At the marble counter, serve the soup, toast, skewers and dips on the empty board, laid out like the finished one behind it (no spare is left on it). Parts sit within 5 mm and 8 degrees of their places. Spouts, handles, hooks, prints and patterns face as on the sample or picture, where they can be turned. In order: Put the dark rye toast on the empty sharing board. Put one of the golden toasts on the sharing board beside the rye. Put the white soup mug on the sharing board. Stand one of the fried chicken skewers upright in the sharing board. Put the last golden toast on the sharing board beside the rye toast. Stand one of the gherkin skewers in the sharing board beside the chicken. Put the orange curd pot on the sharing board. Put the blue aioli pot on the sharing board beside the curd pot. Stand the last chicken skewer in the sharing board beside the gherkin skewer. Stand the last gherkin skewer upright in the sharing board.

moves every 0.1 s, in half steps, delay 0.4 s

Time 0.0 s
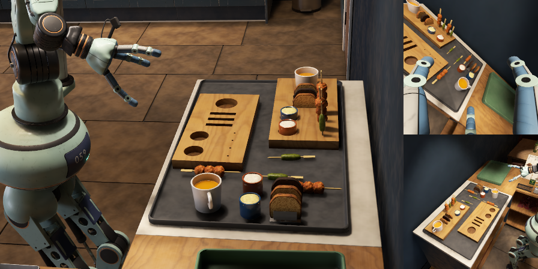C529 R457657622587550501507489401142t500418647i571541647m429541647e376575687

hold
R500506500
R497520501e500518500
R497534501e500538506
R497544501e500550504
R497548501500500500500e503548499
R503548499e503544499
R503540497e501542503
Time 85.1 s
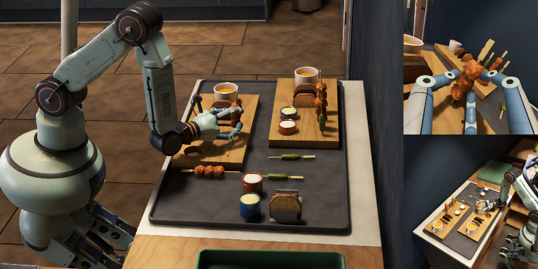C529 R515725683582504557556509418041t500468647i522514646m477515646e453637656

R497494503496500494500t500504499i498497499m501498500
R494488504495500491500i499498499m500499500
R493486506493500491500t500504499i500498500
R493486506493500491500t500503499m500499500
R494486504493500491500
R497490503494500493500m499499500
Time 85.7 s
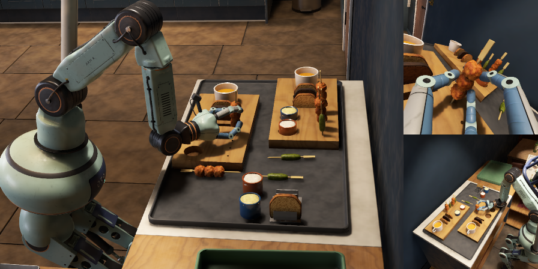C529 R515724683582502557556505418041t500468647i521514646m477515646e453636657

hold
Ri500498500
hold
hold
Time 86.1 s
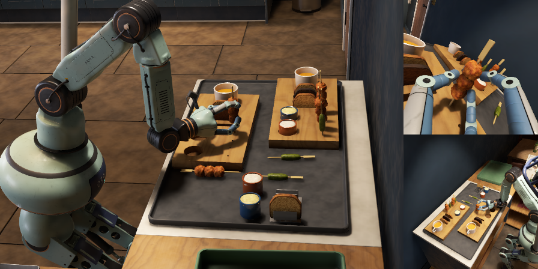C529 R513721685583500556556497417042t500467647i522515647m476515646e451635657

R501504498
R501510498
R501512496
R501514496
R503512497
R503510497
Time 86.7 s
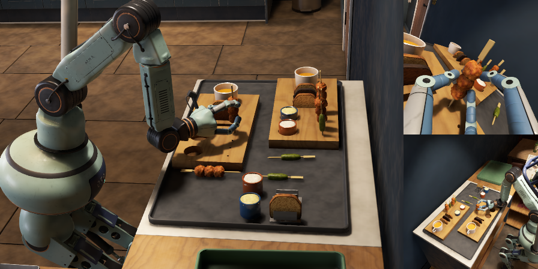C529 R513722684583500557556497418042t500468647i522515647m476515646e452636657

R501506498
hold
R500502500
hold
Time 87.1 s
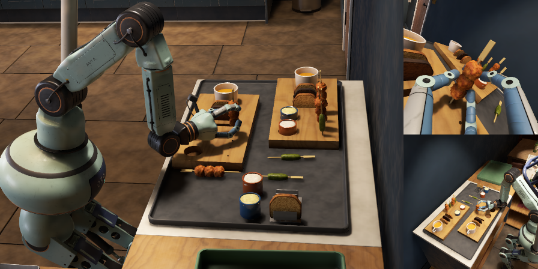C529 R514725684582500557557497418042t500467647i521515647m476514646e454638656

hold
hold
R500500500
hold
hold
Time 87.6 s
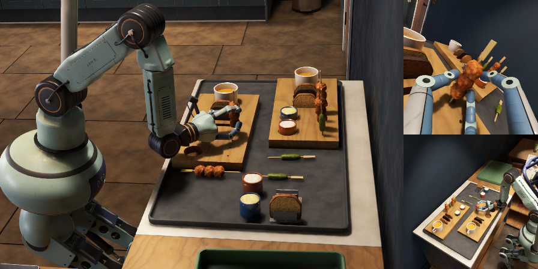C529 R514725684583500557556497418043t500466647i522515647m475514646e454639656

Rt500499500i501500500m499500500
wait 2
Rt500499500i501500500
Rm499501500
Rt500499500
Rt500499500i501500500
Rt500499500
Rt500499500
Ri501500500m499500500
Ri501499500
Rm499501500
Rt500498499i509503499m494504500
Rt500496499i510505499m492505500
Ri509505500
Rt500498500
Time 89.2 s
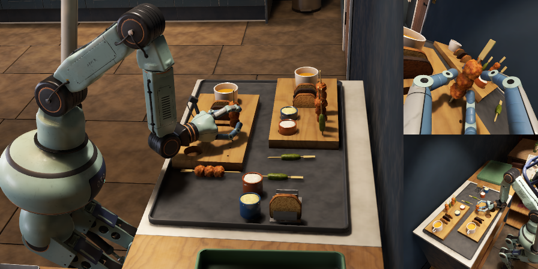C529 R514725684583500556556497418048t500464647i525515647m473515646e454639656

hold
hold
hold
R479492487t500503500i497498500m503498500
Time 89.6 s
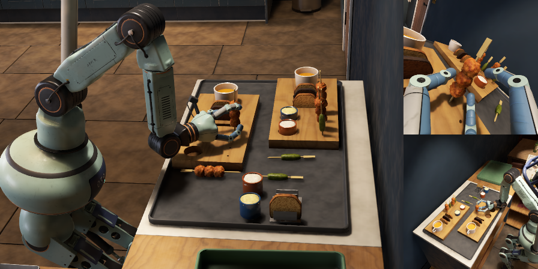C529 R514725684583500557556497418063t500460646i534520647m466520646e454639656

R459486473498498499500t500512500i489494500m510494500
R450480465486488497500i489494500m510494500
R448478462475476497500t500512500i489494500m510494500
R455478467465466495500t500512500i489493500m510494500
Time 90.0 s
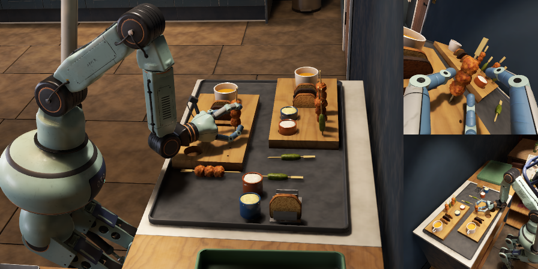C529 R512724683583500556556497417063t500461646i534520647m466520646e453638655

R464478472461460495500t500511500i491494500m510494500
R472478478459460494500t500505500i495497499m504497500
R477474482457460494500t500504500i496498499m505497500
R487468490457460494500t500501500m502499499
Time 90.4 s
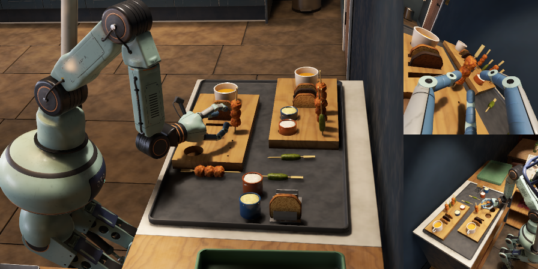C529 R501720675573508568568482429035t500475646i522513647m477513647e443630649

R496466499459460494500
R506468507459460494500t500501500m502499500
R513470512459460494500m501500500
R516472515461462495500
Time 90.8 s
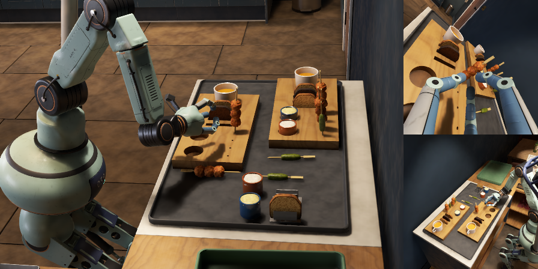C529 R495714672549532581585459466020t500482647i515509646m484509646e433621653

R519474516459462494500
R523476518459460494500
R523480518459460494500
R522482520460462493500
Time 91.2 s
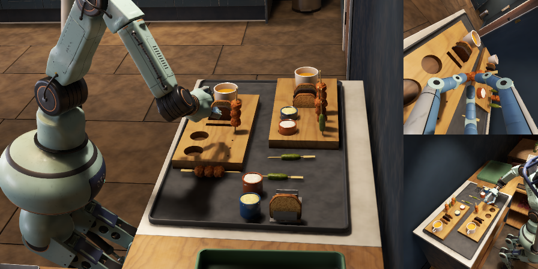C529 R497709674529553580587451501018t500483647i515509646m485509646e429616662

R522480522460462493500
R523480522461462495500
R526482521459460494500
R526482521459460494500
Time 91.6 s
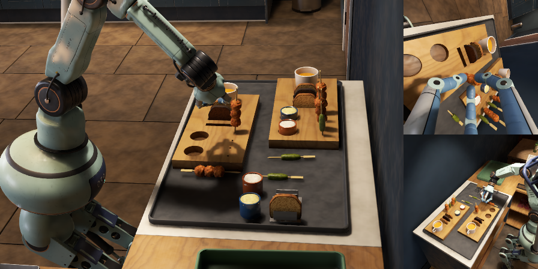C529 R502704678508578562576455546018t500483647i515509646m485509646e427613669

R524482525459462494500
R526482526459462494500
R528482526460462493500
R533482530462462493500
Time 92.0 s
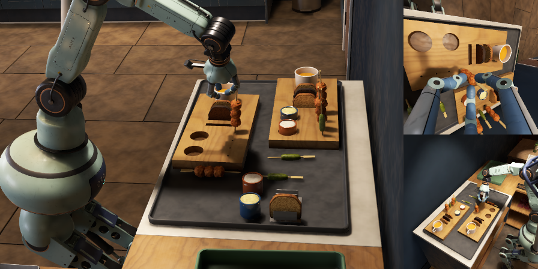C529 R507701681498592539558469575018t500483647i515509646m485509646e428613674

R535486531464466494500
R525504523474476496500
R514522514486486499500
hold
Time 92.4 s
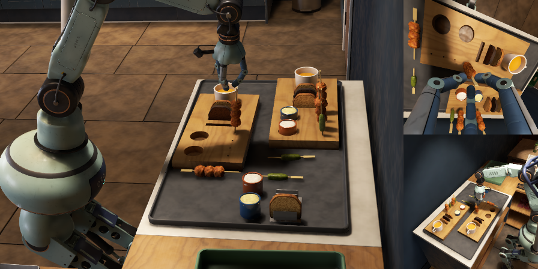C529 R513697687496600509533493594018t500483647i515509646m485509646e431614680

R502506501
hold
hold
R500506500500494500500
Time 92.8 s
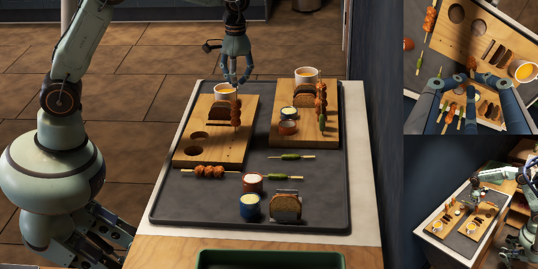C529 R517699690497600495521506598018t500483647i515509646m485509646e434616684

R501510498500488500500
R501516498502490501500
R499522497
R499524497500498500500
R500520500
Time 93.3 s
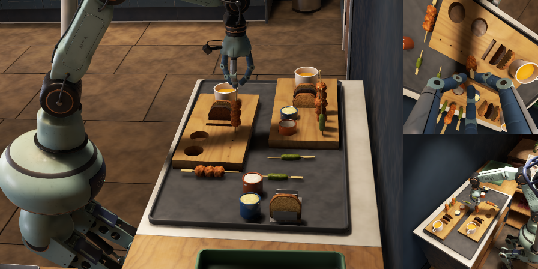C529 R517700690498600495518506598018t500483647i515509646m485509646e435616684

hold
R500502500
hold
hold
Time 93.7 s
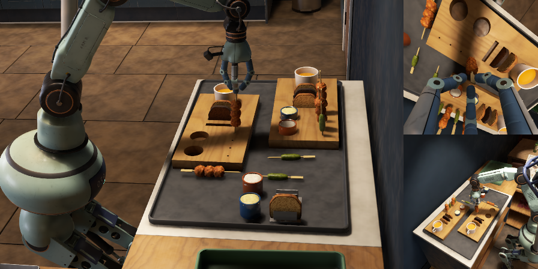C529 R517705690497600495514505599018t500483647i515509646m485509646e436617684

Rt500505500i497498500m503498500
hold
Rt500505500i496498500m503498500
Rt500505500i496498500m504498500
Rt500505500i496498500m504498500
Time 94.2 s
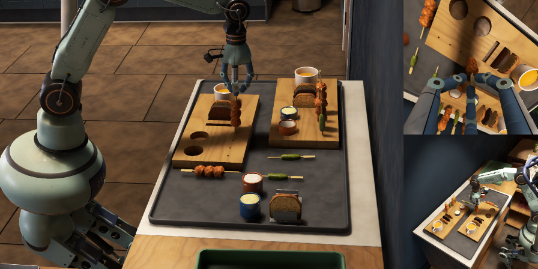C529 R517705690498600495514505599017t500484647i514508646m485509646e436617684

Rt500505500i496498500m504498500
Rt500505500i496497500m504498500
Ri496497500m504497500
Rt500502499i498499499m502499499
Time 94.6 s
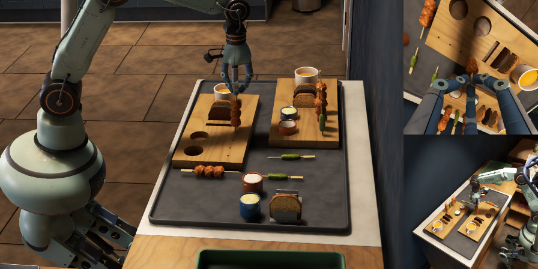C529 R517705690498600495514505599006t500491647i510506646m490506646e436617684

Rt500502498i497499498m503498498
hold
hold
Rm502499498
hold
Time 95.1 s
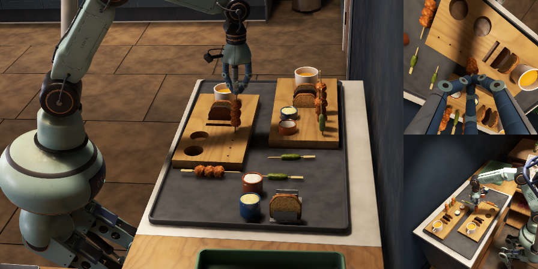C529 R517705690498600495514505599001t500494646i508504647m492505647e436617684

hold
R495496496503502497500
R491492490507502494500
R488490487509502493500
R487492484510502491500
R486494486509504493500
R486500488509502495500
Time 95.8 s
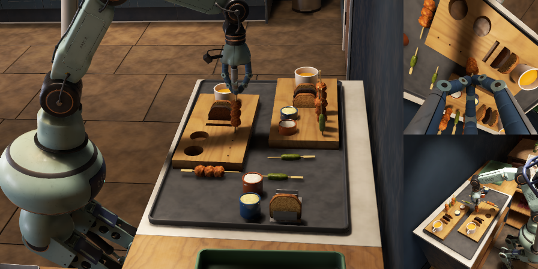C529 R516704689500600498515502599001t500494646i508505647m491505646e434616683

R488508491
R491512494
hold
R498502499
